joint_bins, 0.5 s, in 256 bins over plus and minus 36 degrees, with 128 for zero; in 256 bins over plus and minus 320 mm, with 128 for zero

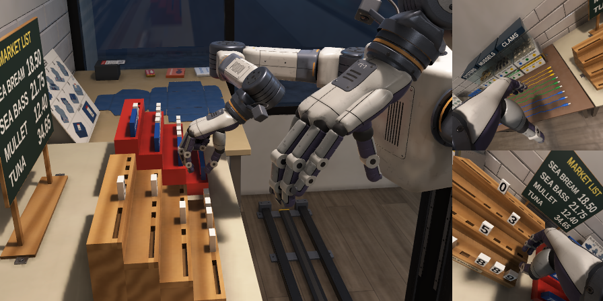R joints 91 39 -88 128 -136 100 -84, 513 -119 140, 20 -4 -98, 96 -21 20, 22, tips 15 28 124, 24 66 125, 7 65 125, -10 40 66, -21 39 59. L joints 122 72 -83 93 -91 93 -159, 511 433 365, 0 0 -100, -100 0 0, 96, tips 15 12 123, 21 -106 124, 4 -106 125, -13 -107 122, -28 -104 102. Torso joints 646. Camera 778 891 620, -28 -88 -39, -95 31 -1

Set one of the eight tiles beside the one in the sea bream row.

114 108 92 121 98 121 158 60 128 128 128 128 128 128 128 128 128 128 128 128 128 128 128 127 130 128 129 128 126 128 255 128 128 128 128 128 128 128 128 128 128 128 128 128 128 128 129
